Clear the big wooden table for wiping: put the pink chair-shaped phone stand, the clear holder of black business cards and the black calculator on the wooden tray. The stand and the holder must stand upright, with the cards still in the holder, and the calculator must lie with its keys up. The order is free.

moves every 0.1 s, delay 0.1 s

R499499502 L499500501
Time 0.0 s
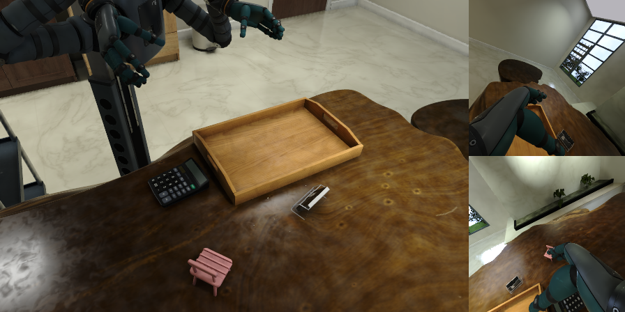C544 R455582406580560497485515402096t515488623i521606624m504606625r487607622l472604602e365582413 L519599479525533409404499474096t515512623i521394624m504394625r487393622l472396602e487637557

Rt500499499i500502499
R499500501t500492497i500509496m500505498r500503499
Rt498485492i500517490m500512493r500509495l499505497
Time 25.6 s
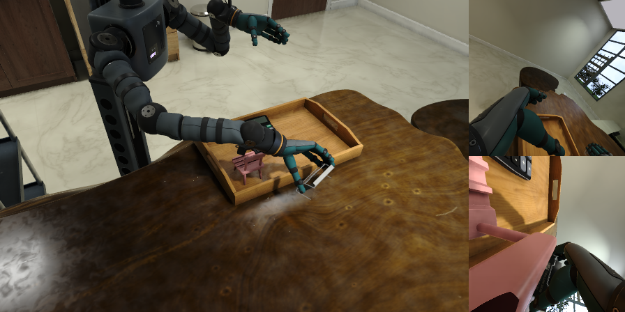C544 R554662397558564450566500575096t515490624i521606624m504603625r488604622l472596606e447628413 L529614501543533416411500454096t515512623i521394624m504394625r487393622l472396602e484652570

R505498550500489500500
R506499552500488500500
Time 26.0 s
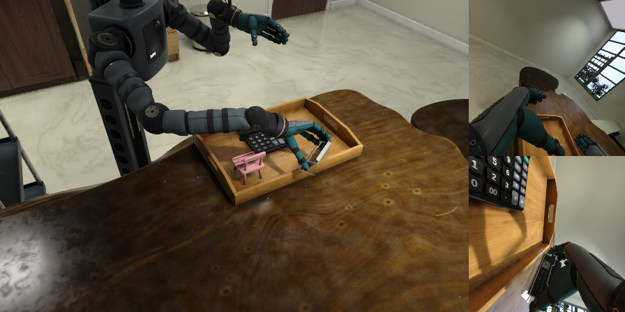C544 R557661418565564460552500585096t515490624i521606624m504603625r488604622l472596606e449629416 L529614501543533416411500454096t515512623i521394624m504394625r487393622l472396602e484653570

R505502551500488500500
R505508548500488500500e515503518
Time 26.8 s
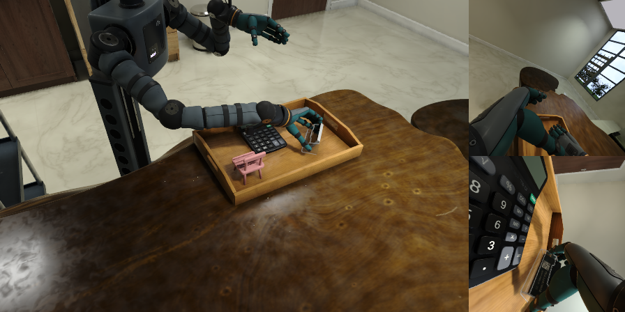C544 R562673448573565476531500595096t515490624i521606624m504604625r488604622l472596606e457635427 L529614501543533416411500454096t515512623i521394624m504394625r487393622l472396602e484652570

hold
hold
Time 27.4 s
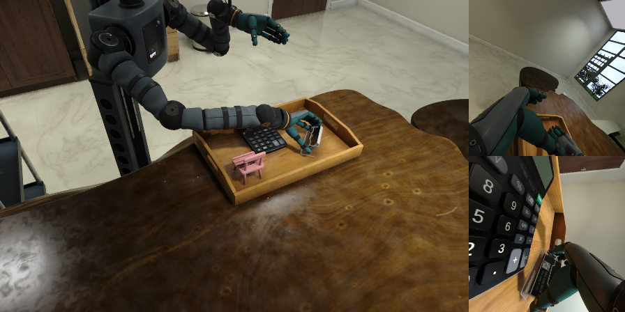C544 R562674448573565477531500595096t514490624i521606624m504604625r487604622l472596606e457636428 L529614501543533416411500454096t515512623i521394624m504394625r487393622l472396602e484652570

Rt500499500i500502499m500502500r500502500l500502499
Rt501499500i500502499m500502500r500503499l500502499
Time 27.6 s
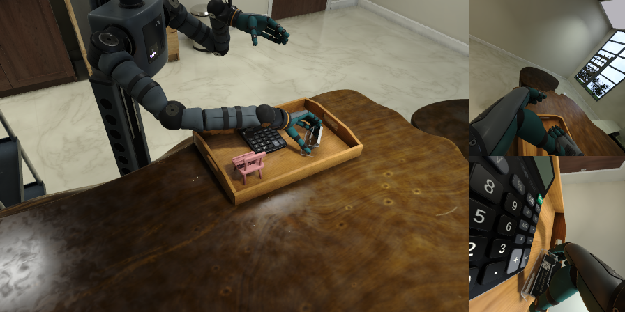C544 R562675448573565477531500595096t514488623i520608623m504605625r488605622l472597606e457636428 L529614501543533416411500454096t515512623i521394624m504394625r487393622l472396602e484652570

Rt501499500i501502499m500503500r500503498l500503499
Rt501493497i501505497m500505498r500505497l500508496
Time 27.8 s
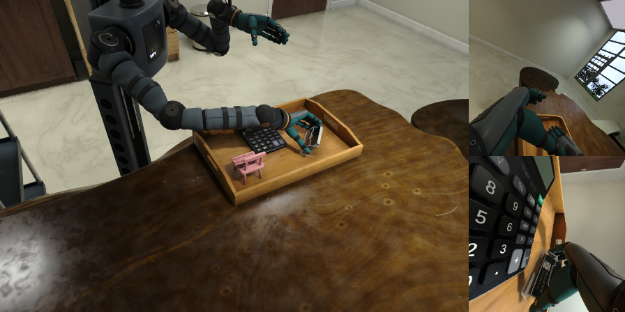C544 R562675448573565477531500595096t513487623i520609623m504606625r487606622l472597606e457636428 L529614501543533416411500454096t515512623i521394624m504394625r487393622l472396602e484652570

Rt501495497m500504498r500503498
Rt501498499i500501499
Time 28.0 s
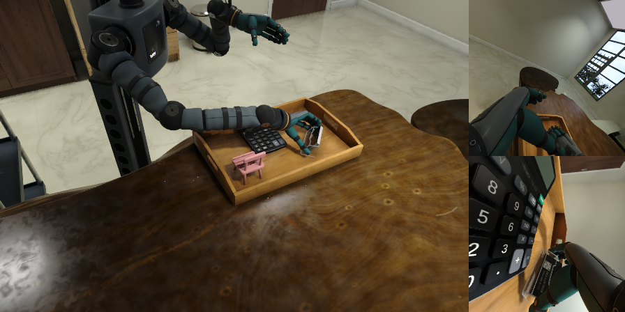C544 R562675448573565477531500595096t514485622i521611622m504608625r487609620l472600605e457636428 L529614501543533416411500454096t515512623i521394624m504394625r487393622l472396602e484652570

Ri500498501l500504497
R499492500t500498498i500501499m500504498r500505498l500505497
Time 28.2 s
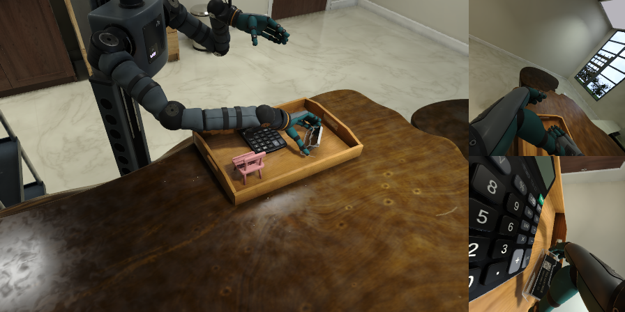C544 R562675448573565477531500595096t515482620i521613620m504611623r487610619l472604602e457636428 L529614501543533416411500454096t515512623i521394624m504394625r487393622l472396602e484652570

R499480500i500502499
R498467501l500504497
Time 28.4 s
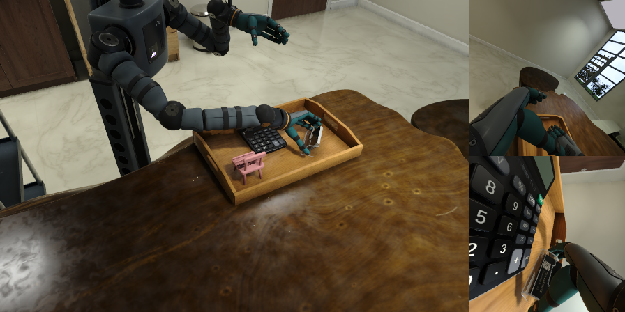C544 R562674448573565477531500595096t515483621i521612621m504612623r487611619l473605602e457636427 L529614501543533416411500454096t515512623i521394624m504394625r487393622l472396602e484652570

R497458501r500501499l500504497
R495454500504501499500
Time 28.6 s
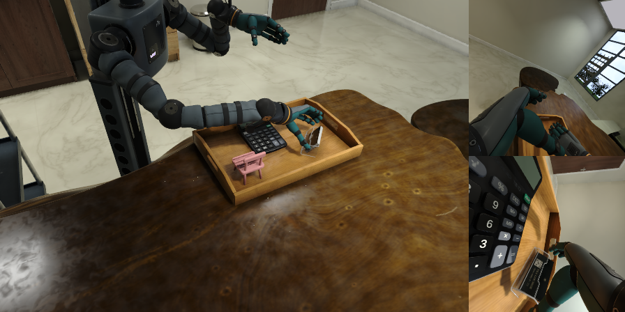C544 R562667448573565477531500595096t515481619i521614620m504614621r487615618l472608600e457633426 L529614501543533416411500454096t515512623i521394624m504394625r487393622l472396602e484652570

R491455501510503499500
R484459501514505500500l499503498e490489484
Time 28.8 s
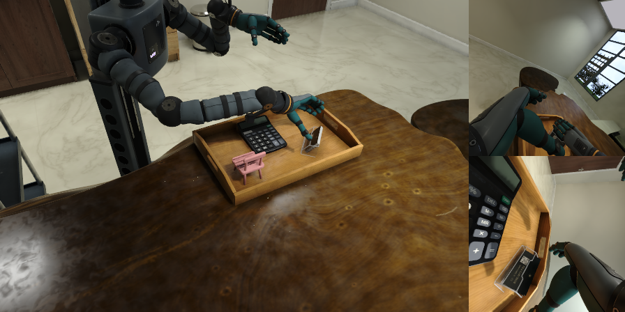C544 R561657448573565478531498595096t515480618i521614620m504615621r487615617l473609599e456629423 L529614501543533416411500454096t515512623i521394624m504394625r487393622l472396602e484652570

R477463502515506500500
R471469502516507500500
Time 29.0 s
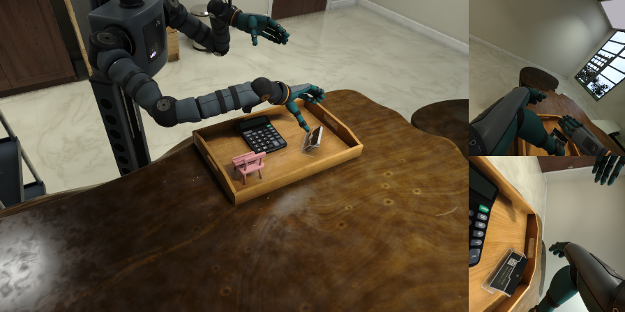C544 R558648449572567482535488593096t515480618i521614620m504615621r487615617l472610598e454627419 L529614501543533416411500454096t515512623i521394624m504394625r487393622l472396602e484652570

R464478503516507501500
R462486503514506502500
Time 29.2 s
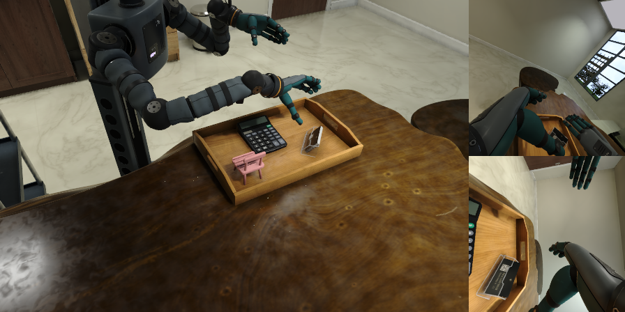C544 R552641449572568486539477589096t515480618i521614620m504615621r487615617l472612597e449626414 L529614501543533416411500454096t515512623i521394624m504394625r487393622l472396602e484652570

R464492504511505502500
R473496503507503501500
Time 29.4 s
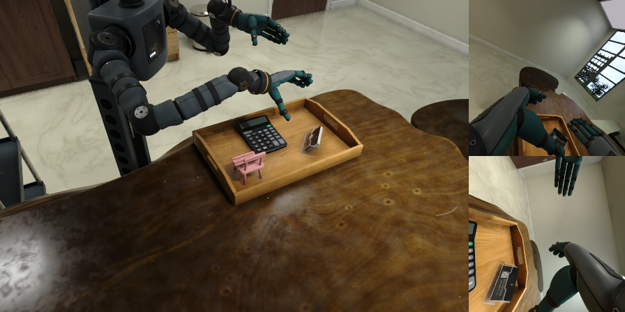C544 R544638450570570490544468584096t515480618i521614620m504615621r487615617l472612597e442627410 L529614501543533416411500454096t515512623i521394624m504394625r487393622l472396602e484652570

R487499502
R497500501
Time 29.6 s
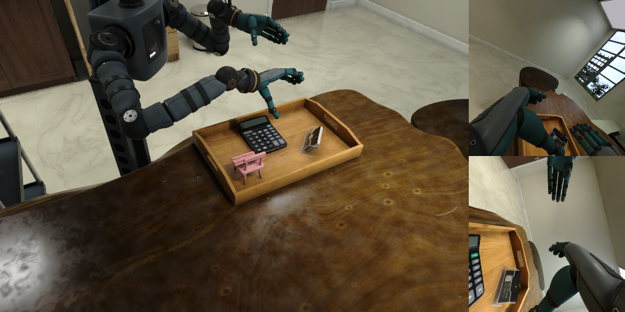C544 R538637451570571492546464581096t515480618i521614620m504615621r487615617l472612597e437628407 L528614501543533416411500454096t515512623i521394624m504394625r487393622l472396602e484652570

hold
hold
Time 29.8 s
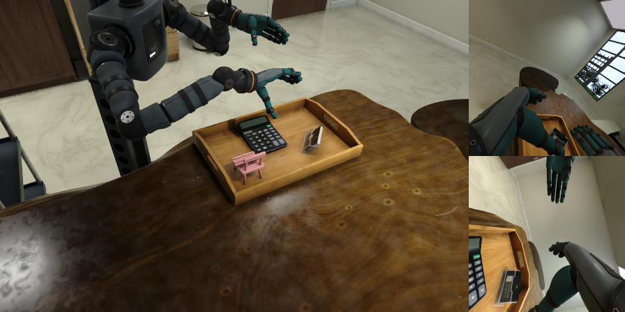C544 R537637451570571492546463581096t515480618i521614620m504615621r487615617l472612597e436628407 L529614501543533416411500454096t515512623i521394624m504394625r487393622l472396602e484652570

hold
hold
R500500500
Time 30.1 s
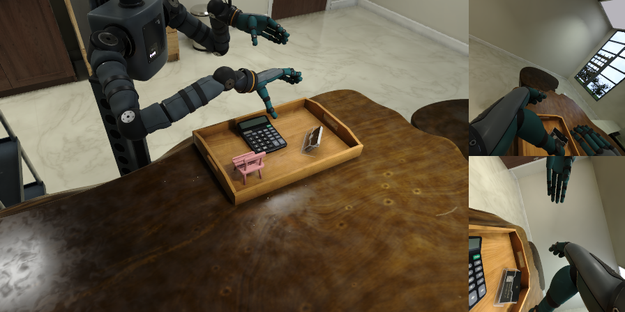C544 R537637451570571492546463581096t515480618i521614620m504615621r487615617l472612597e436628407 L529614501543533416411500454096t515512623i521394624m504394625r487393622l472396602e484652570

hold
R499500500
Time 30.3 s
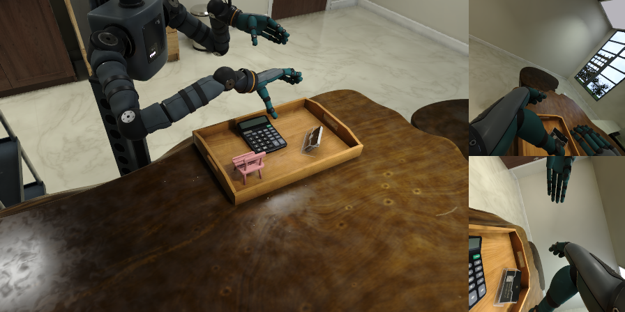C544 R537637451570571492546464581096t515480618i521614620m504615621r487615617l472612597e436628407 L529614501543533416411500454096t515512623i521394624m504394625r487393622l472396602e484652570

hold
hold
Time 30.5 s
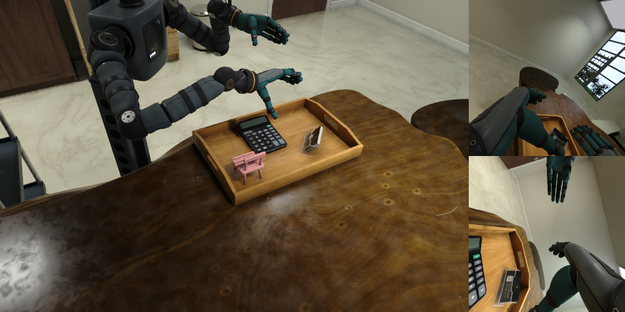C544 R537637451570571492546464581096t515480618i521614620m504615621r487615617l472612597e436628407 L529614501543533416411500454096t515512623i521394624m504394625r487393622l472396602e484652570

hold
hold
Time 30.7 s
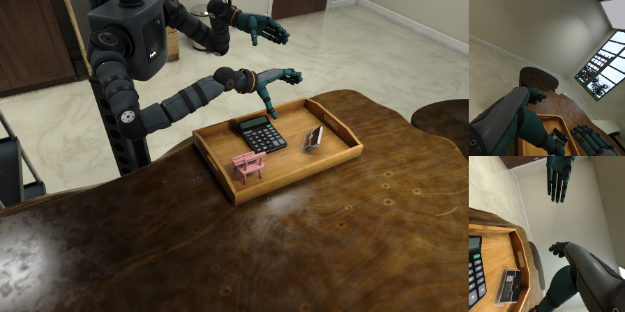C544 R537637451570571492546464581096t515480618i521614620m504615621r487615617l472612597e436628407 L529614501543533416411500454096t515512623i521394624m504394625r487393622l472396602e484652570

hold
hold
